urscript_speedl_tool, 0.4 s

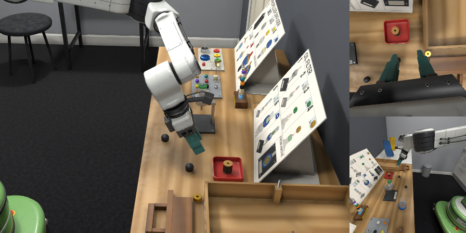R 70 704 921, 43 90 5, 9 1 -100, 43. Base. Camera 1652, 1 56 83, 100 -1 0

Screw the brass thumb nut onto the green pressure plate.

speedl(in_tool([-0.100, 0.136, 0.144, -0.11, -0.03, 0.23]), a=5)
rq_move(138)
set_base([0.000, 0.000, 0.000])
